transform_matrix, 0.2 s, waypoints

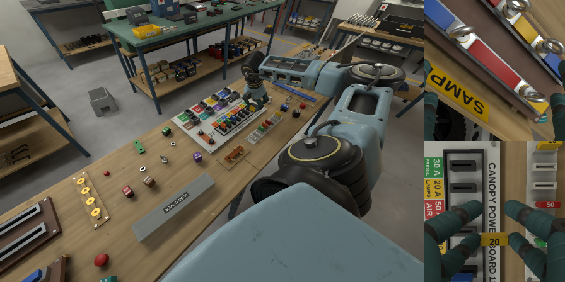R 387 -614 986, 0 -38 -93, -100 1 0, 18, tips 19 -18 131, 19 16 131, -19 21 132, -19 -21 132. L 336 397 1083, 0 0 -100, 68 -73 0, 112, tips 19 66 131, 19 -66 131, -19 -66 131, -19 66 131. Base. Head -45 51. Camera 106 -54 1447, 45 -44 -78, -70 -71 0
right matrix: -0.009 -1.000 -0.002 0.387 -0.927 0.010 -0.375 -0.614 0.375 -0.001 -0.927 0.986; gripper: 0.018; thumb: 0.019 -0.018 0.131; index: 0.019 0.016 0.131; middle: -0.019 0.021 0.132; ring: -0.019 -0.021 0.132
left matrix: 0.731 0.683 -0.003 0.336 0.683 -0.731 0.001 0.397 -0.002 -0.002 -1.000 1.083; gripper: 0.112; thumb: 0.019 0.066 0.131; index: 0.019 -0.066 0.131; middle: -0.019 -0.066 0.131; ring: -0.019 0.066 0.131
base: 0.000 0.000 0.000
head: -0.780 0.887

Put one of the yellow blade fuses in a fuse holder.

right matrix: -0.010 -1.000 -0.001 0.428 -0.927 0.009 -0.376 -0.581 0.376 -0.003 -0.927 0.975; gripper: 0.019; thumb: 0.019 -0.017 0.132; index: 0.019 0.018 0.131; middle: -0.019 0.015 0.131; ring: -0.019 -0.015 0.131
left matrix: 0.731 0.683 -0.003 0.336 0.683 -0.731 -0.001 0.397 -0.003 -0.001 -1.000 1.083
